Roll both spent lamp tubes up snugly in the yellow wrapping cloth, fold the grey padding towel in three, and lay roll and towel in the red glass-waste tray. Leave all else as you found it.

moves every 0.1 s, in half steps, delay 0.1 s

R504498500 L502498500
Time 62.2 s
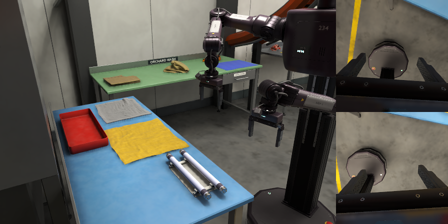C522 R553618571500600500433500574110e570518635 L596630488500600500433500574110e682601502

R504492500 L502492500
R502478500e498480498 L504478500e496480500
R502462500e498460496 L504464500e498462500
R504454500e498452496 L504456500e496456500
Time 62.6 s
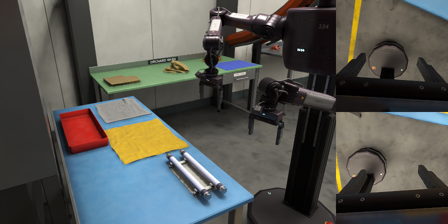C522 R552615570500600500433500574110e570516636 L596627488500600500433500574110e682600502

R506454501e498456498 L504456498e496458500
R504462500e496456496 L502462498e496458500
R502478500e495466493 L502478500e498470500
R502494502
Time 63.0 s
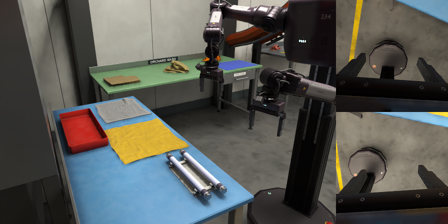C522 R553606570500600500433500574110e570507635 L596618488500600500433500574110e682590502

hold
hold
hold
R504496498498500502460 L504498498500500500460
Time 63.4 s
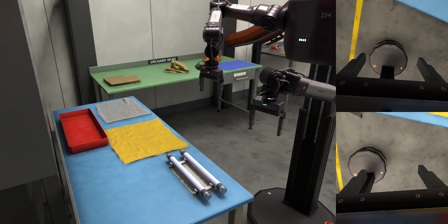C522 R552606571500600500433500574110e570505635 L596618489500600500433500574110e682589502

R499496488494500503460 L506500497500498500460
R493496477488502503460 L507502495500496502460
R488496464481504504500 L509504493502494502460
R484494452475506507460 L511504493502492500460
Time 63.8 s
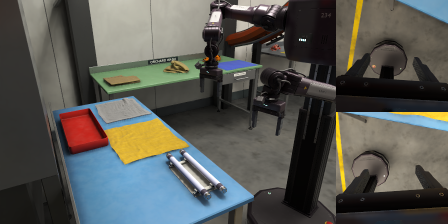C522 R551606567499600493434504575092e571507637 L597619488500600500432500573084e683589502

R480492443471506509460 L511504491502492500500
R477490439467508510470 L511506489502490500500
R475488439465510510500 L514508487502488500500
R473484442467510510500 L518508486502488500500
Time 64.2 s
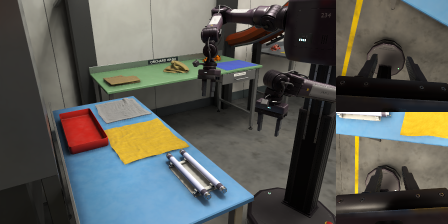C522 R546604554492595470438518576040e574514641 L598620486500600502426498568053e684590502

R470478446468510512500 L518510484502488500500
R468474448466512512500 L518510482502486502500
R465470454466514512500 L520510482502484502500
R462468459468516512500e515530508 L520510482502484500500
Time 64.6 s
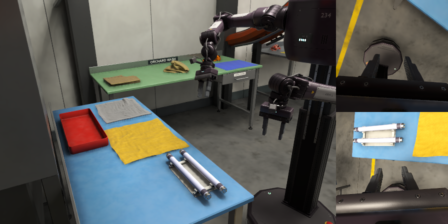C522 R538600542481584448442533575040e578524645 L602623482498600503420497560051e687591502

R460466465470518513500e513522508 L520510482502484500500
R457464471470520513500e515526508 L522512480502484500500
R456462477470522513500 L524512481502486500500
R455462485473522511500 L524510481500484500500
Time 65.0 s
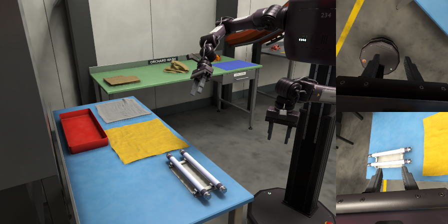C522 R528592534465567435450545574040e582531647 L606625478498600505413496549051e691591503

R455462493475524511500 L524510483500484500500
R454464497475526511500 L524512481500484500500
R457470505477528509500 L524510481500484500500
R460474511481526508500 L524510481502484500500
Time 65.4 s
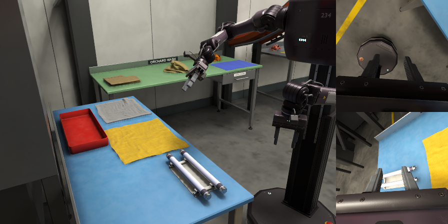C522 R517585532448551431460556572040e586538648 L611628474497600505408496538051e695592503

R466480514483524506500e508522497 L526510481502486498500
R470484517485524504500e506518497 L526510481500486498500
R478488516490520501500 L528512481500484500500
R484492514492518501500 L528512481500484500500
